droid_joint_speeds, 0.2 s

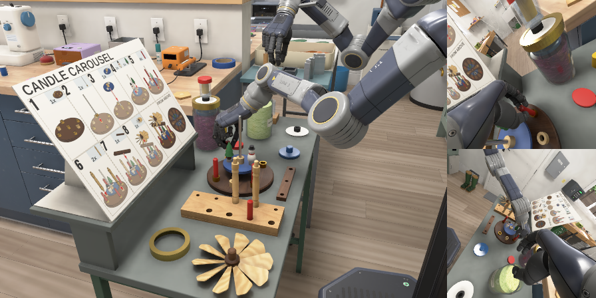R joints 50 46 -38 96 74 -107 -49, 453 -231 1083, 3 6 -100, 33 94 6, 33, tips 14 23 124, 24 71 125, 7 71 125, -10 40 66, -22 39 59. L joints 0 45 -66 64 3 -72 71, 574 -18 880, 3 1 -100, -98 -17 -3, 6, tips 15 -36 125, 24 -57 126, 6 -58 126, -10 -42 58, -21 -41 52. Torso joints 680. Base. Camera 350 927 1380, 22 -85 -47, -97 -23 -2

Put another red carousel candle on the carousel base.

[0.00, 0.00, 0.00, 0.00, 0.00, 0.00, 0.00, 0.66, 0.000, 0.000, 0.000, 0.000, 0.000, 0.000, 0.000, 0.000, 0.000, 0.000, 0.000, 0.000, 0.000, 0.000, 0.000, 0.00, 0.01, 0.01, 0.02, 0.01, -0.02, -0.01, 0.90, 0.000, 0.027, 0.003, 0.001, -0.020, 0.002, 0.000, -0.021, 0.003, 0.000, 0.000, 0.000, 0.000, 0.000, 0.000, 0.000, 0.000, 0.000, 0.00]
